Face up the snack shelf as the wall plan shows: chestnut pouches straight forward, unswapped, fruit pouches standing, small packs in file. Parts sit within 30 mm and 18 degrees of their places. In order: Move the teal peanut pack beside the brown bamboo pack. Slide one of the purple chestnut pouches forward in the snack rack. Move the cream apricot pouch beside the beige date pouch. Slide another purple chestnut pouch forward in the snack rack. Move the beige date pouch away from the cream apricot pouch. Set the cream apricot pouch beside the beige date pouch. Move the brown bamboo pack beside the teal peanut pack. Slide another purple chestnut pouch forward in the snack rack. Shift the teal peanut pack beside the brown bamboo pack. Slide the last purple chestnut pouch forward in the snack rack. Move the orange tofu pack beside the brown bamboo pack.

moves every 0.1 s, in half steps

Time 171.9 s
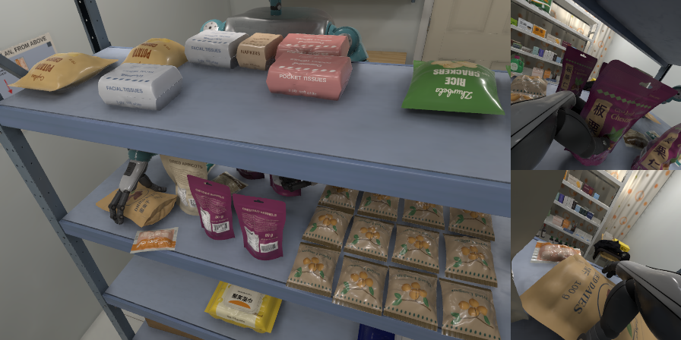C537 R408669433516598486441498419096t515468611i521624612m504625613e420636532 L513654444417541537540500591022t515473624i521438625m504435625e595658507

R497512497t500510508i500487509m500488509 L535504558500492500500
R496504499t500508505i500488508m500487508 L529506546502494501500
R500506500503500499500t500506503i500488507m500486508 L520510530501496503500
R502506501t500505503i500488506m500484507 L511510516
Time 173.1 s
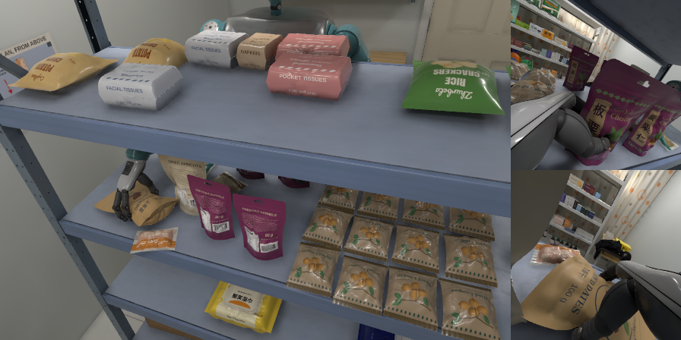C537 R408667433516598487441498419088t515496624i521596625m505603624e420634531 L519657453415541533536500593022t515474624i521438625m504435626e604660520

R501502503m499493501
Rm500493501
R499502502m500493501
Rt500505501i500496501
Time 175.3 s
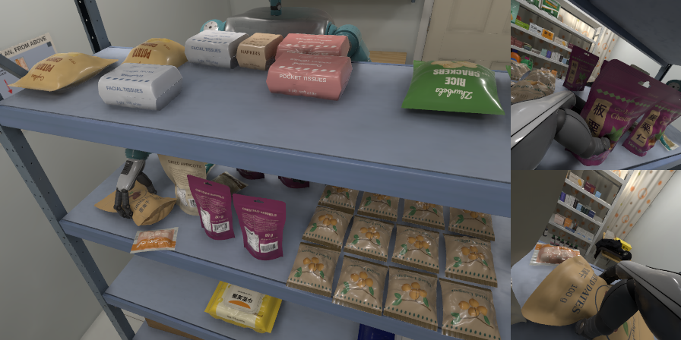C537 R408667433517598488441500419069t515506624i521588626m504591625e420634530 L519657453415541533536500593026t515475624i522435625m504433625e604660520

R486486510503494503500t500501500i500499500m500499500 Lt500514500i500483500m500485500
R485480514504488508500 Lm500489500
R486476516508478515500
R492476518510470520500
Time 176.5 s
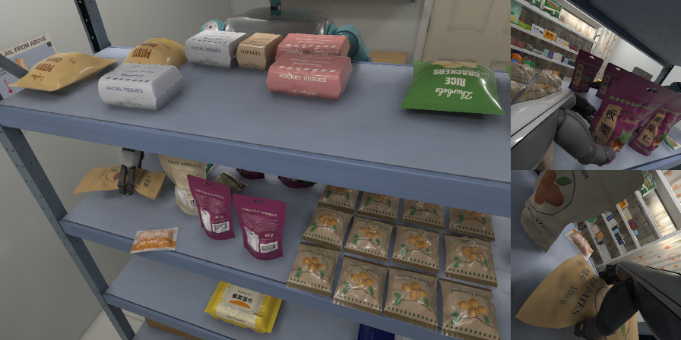C537 R401654447472596499499499400070t515504624i521589626m504590625e406630539 L526656450415542533536500593056t515489624i522418625m504418625e607658519

R496478530498464531500 L553478480497500495500
R496478530496466530500 L549476480498500493500
R496480530496466530500 L537480485498500493500
R496480532494466532500 L524488491
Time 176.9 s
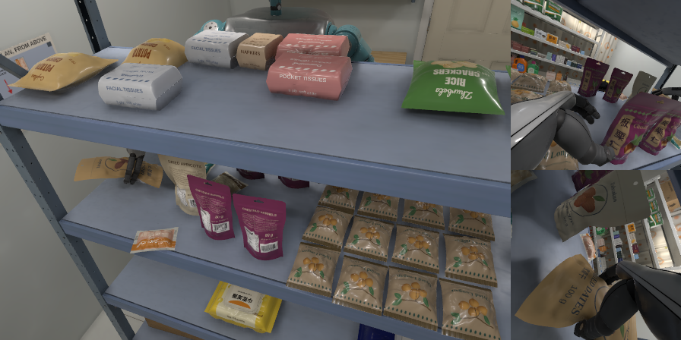C537 R399649453452587487525499403070t515504624i521589626m504590625e400631547 L536651447417546532536500593056t515489624i522418625m504418625e612653517

R495482534490466530500 L509494497
R495484534488468530500
R495484534486468529500 L500500500498500499500
R493486534484468530500 L500500500
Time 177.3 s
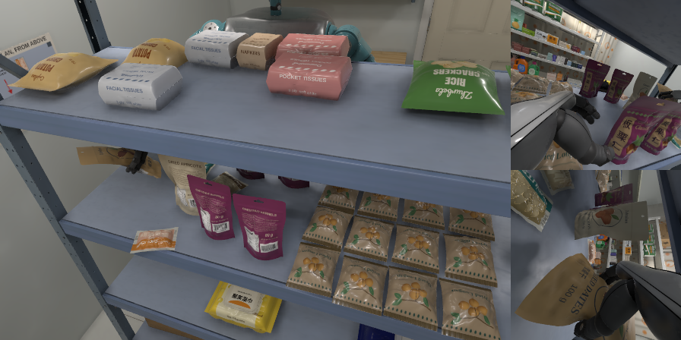C537 R398645459440572467547499412071t515504624i521589626m504590625e393631560 L537651446418547532536500593056t515489624i522418625m504418625e613653516

R493490534482468530500
R492492535480470529500
R492496535476470528500
R494500536474472527500
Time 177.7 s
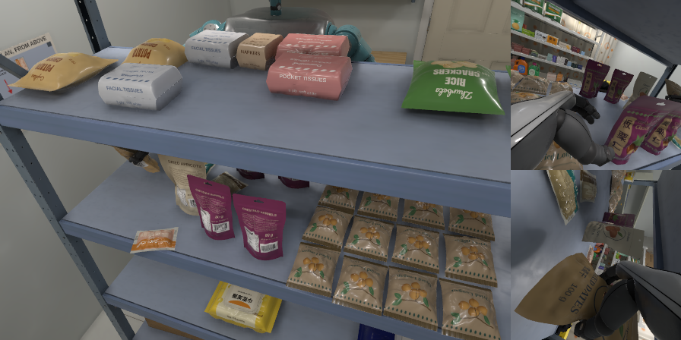C537 R396642465436552443566499425071t515504624i521589626m504590625e387629576 L537650446418547532536500593056t515489624i522418625m504418625e613653516

R492504537474472527500
R492508537472474527500
R491514539469474523500
R493524540470476522500
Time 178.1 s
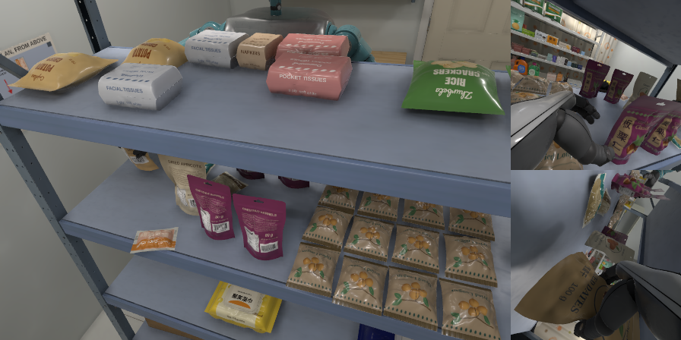C537 R395643473442526423580499439071t515504624i521589626m504590625e386627593 L537650446418547532536500593056t515489624i522418625m504418625e613653516

R494530538475478519500
R496532530480484515500
R497528520487492508500
R499522510494496504500
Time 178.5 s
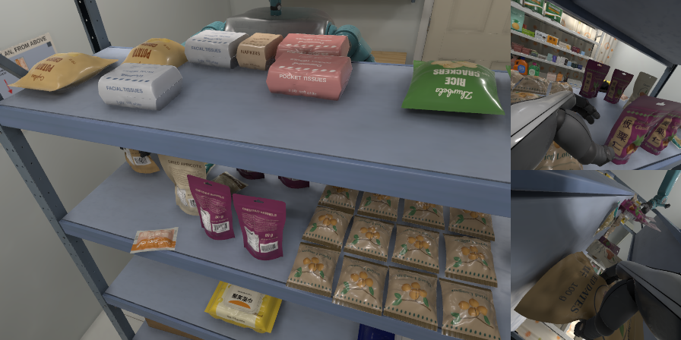C537 R394648478450510414586499449071t515504624i521589626m504590625e391634603 L537650446418547532536500593056t515489624i522418625m504418625e613653516

R499514504
R498508499499500502500
hold
hold
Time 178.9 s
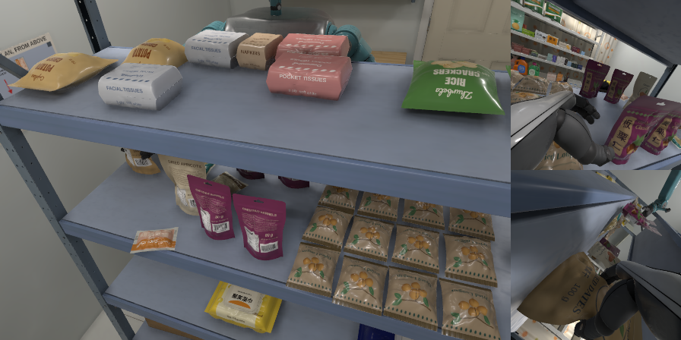C537 R394650479450507413587500450071t515504624i521589626m504590625e392636603 L537650446418547532536500593056t515489624i522418625m504418625e613653516

R500500500
hold
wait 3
Rt500499501i500502500m500503500
Rt499483498i500517495m500517496
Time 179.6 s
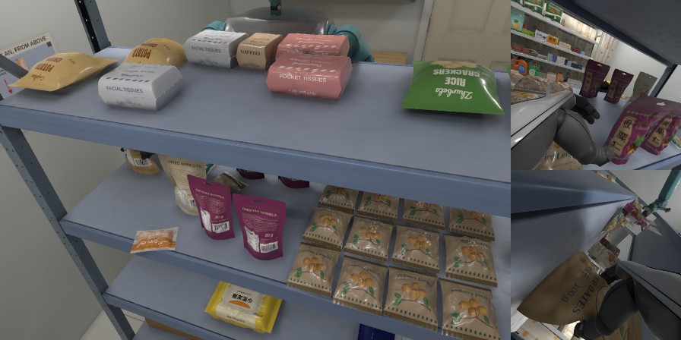C537 R394650479450507413587500450075t515502625i521591625m504593625e392636603 L537650446418547532536500593056t515489624i522418625m504418625e613653516

Rt500467489i500534487m500533488
Rt501466484i500534484m500533485
Rt500477484i500523486
Rt499490491m500510493
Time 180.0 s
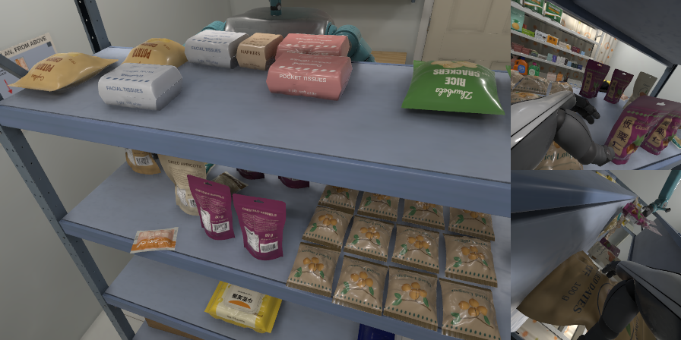C537 R394650479450507413587500450096t515465609i521628609m504628610e392636603 L537650446418547532536500593056t515489624i522418625m504418625e613653516

Rt500497496
hold
hold
hold
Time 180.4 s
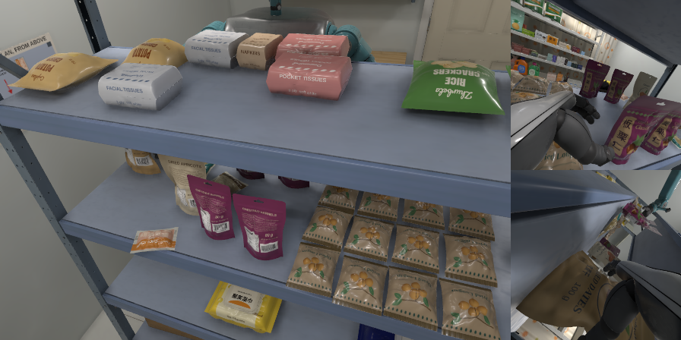C537 R394650479450507413587500450096t515464607i521630607m504631608e392636603 L537650446418547532536500593056t515489624i522418625m504418625e613653516

hold
hold
hold
hold
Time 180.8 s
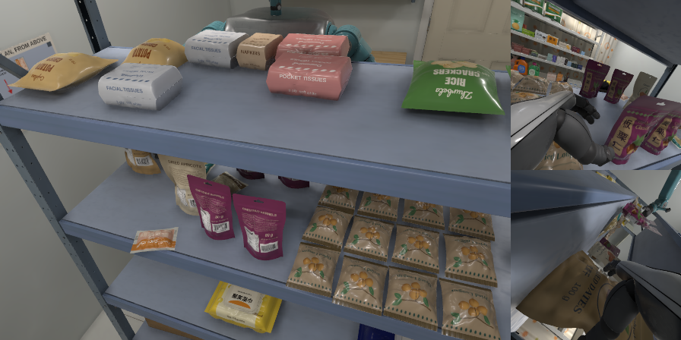C537 R394650479450507413587500450096t515464607i521630607m504631608e392636603 L537650446418547532536500593056t515489624i522418625m504418625e613653516

hold
hold
hold
hold
